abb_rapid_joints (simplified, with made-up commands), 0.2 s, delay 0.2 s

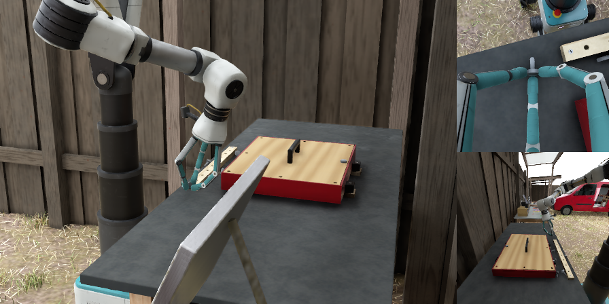R joints 65 59 -96 116 86 -77 8, 362 -251 37, -34 10 -94, 65 75 -16, 10, tips 0 -15 200, 14 7 200, -3 2 198. Torso joints 486. Base. Camera 883 -1418 521, -33 90 -30, 94 34 0
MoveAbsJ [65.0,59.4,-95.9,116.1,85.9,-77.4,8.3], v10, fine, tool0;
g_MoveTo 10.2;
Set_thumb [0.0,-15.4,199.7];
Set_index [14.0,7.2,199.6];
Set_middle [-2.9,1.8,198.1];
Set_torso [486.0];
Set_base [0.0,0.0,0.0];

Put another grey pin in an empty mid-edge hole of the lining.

MoveAbsJ [68.6,66.8,-90.0,122.3,92.1,-76.6,-8.3], v200, fine, tool0;
g_MoveTo 0.0;
Set_thumb [0.0,-12.3,198.8];
Set_index [10.2,2.2,197.8];
Set_middle [-2.7,2.1,198.4];
Set_base [0.0,-0.2,0.0];
